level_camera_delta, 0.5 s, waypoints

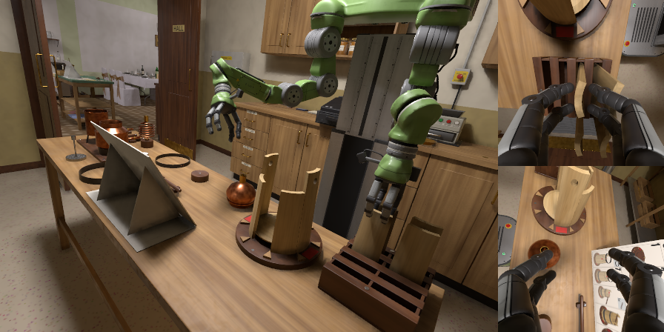R -61 211 870, 17 79 -60, -64 -38 -67, 83, tips 18 -50 147, 18 50 147, -18 50 147, -18 -50 147. L 359 294 550, -4 100 -4, 69 6 73, 20, tips 18 18 146, 18 -18 146, -18 -18 147, -18 18 146. Base. Camera 484, 4 35 94, 99 -11 0

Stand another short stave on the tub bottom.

R500500500500500500500t500498501i500500500m500500500r500500500 L499503500500500500499t500498500i500502500m500502500r500498500 B501501500
